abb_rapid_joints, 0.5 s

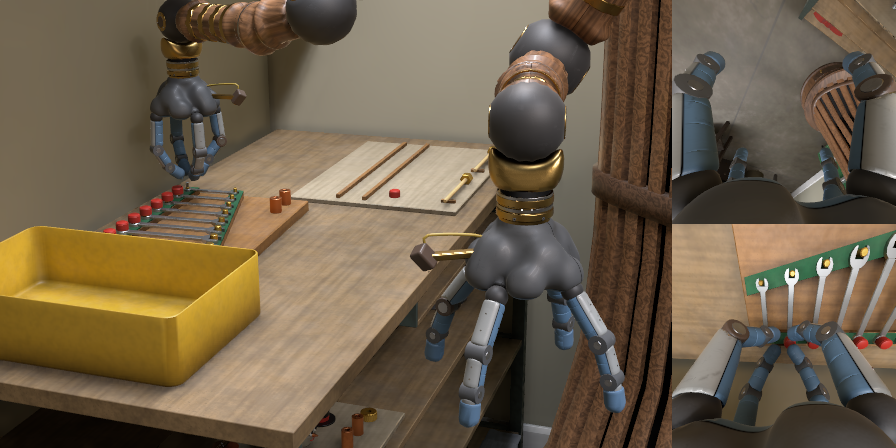R joints 5 44 82 78 -43 -87 -82, 483 -713 89, 0 0 -100, 100 1 0, 21, tips 0 -21 177, 21 -1 178, 0 20 177, -20 0 178. L joints -70 37 113 114 -33 -96 64, 477 328 105, 0 0 -100, 44 -90 0, 195, tips 0 110 179, 110 0 179, 0 -110 179, -110 0 179. Torso joints 590. Base. Camera 1157 1236 653, -43 -85 -32, -89 46 -2
T_ROB_R: MoveAbsJ [5.0,43.7,82.3,78.3,-42.9,-86.7,-81.8], vmax, fine, tool0;
T_ROB_R: g_MoveTo 21.2;
T_ROB_R: Set_thumb [0.0,-21.0,176.9];
T_ROB_R: Set_index [20.9,-0.7,177.9];
T_ROB_R: Set_middle [0.5,19.8,176.7];
T_ROB_R: Set_ring [-20.4,-0.1,177.8];
T_ROB_L: MoveAbsJ [-69.7,36.6,113.3,113.7,-33.3,-96.4,63.7], vmax, fine, tool0;
T_ROB_L: g_MoveTo 195.4;
T_ROB_L: Set_thumb [0.0,109.7,178.8];
T_ROB_L: Set_index [109.8,0.0,178.8];
T_ROB_L: Set_middle [0.0,-109.8,178.8];
T_ROB_L: Set_ring [-109.8,0.0,178.8];
Set_torso [590.2];
Set_base [0.0,0.0,0.0];

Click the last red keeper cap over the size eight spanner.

T_ROB_R: MoveAbsJ [-5.7,36.1,92.7,98.2,-36.0,-95.3,-91.6], vmax, fine, tool0;
T_ROB_R: g_MoveTo 28.8;
T_ROB_R: Set_thumb [0.0,-23.8,178.9];
T_ROB_R: Set_index [24.9,0.3,178.9];
T_ROB_R: Set_middle [0.5,23.8,178.7];
T_ROB_R: Set_ring [-24.4,-0.1,178.8];
T_ROB_L: MoveAbsJ [-69.7,36.6,113.2,113.7,-33.4,-96.3,63.8], vmax, fine, tool0;
Set_base [0.0,-0.1,0.0];
